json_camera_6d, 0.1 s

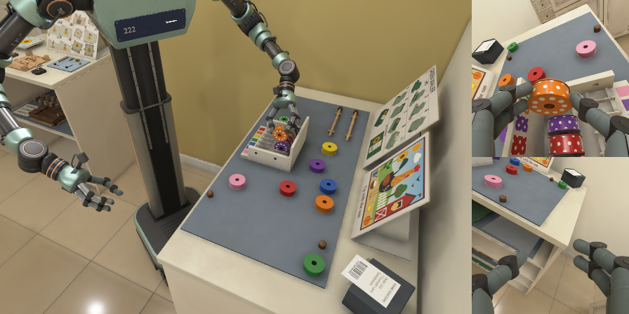R -348 115 870, 85 50 15, -3 33 -94, 56, tips 0 -37 145, 12 36 146, -12 37 147. L 160 -101 1104, -18 94 -28, -79 3 61, 47, tips 0 32 145, 12 -29 146, -12 -34 146. Base. Camera 782, 0 -76 -66
{"right": {"position": [-0.348, 0.115, 0.870], "rotation": [0.519, -0.804, -0.291, -0.025, 0.326, -0.945], "gripper": 0.056, "thumb": [0.000, -0.037, 0.145], "index": [0.012, 0.036, 0.146], "middle": [-0.012, 0.037, 0.147]}, "left": {"position": [0.160, -0.101, 1.104], "rotation": [-0.589, -0.327, -0.739, -0.788, 0.030, 0.615], "gripper": 0.047, "thumb": [0.000, 0.032, 0.145], "index": [0.012, -0.029, 0.146], "middle": [-0.012, -0.034, 0.146]}, "base": [0.000, 0.000, 0.000]}

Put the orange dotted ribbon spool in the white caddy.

{"right": {"position": [-0.349, 0.115, 0.870], "rotation": [0.519, -0.804, -0.292, -0.025, 0.327, -0.945], "gripper": 0.056, "thumb": [0.000, -0.037, 0.145], "index": [0.012, 0.035, 0.147], "middle": [-0.012, 0.036, 0.147]}, "left": {"position": [0.158, -0.091, 1.106], "rotation": [-0.574, -0.384, -0.723, -0.803, 0.091, 0.589], "gripper": 0.032, "thumb": [0.000, 0.021, 0.143], "index": [0.012, -0.026, 0.145], "middle": [-0.012, -0.022, 0.144]}, "base": [0.000, 0.000, 0.000]}
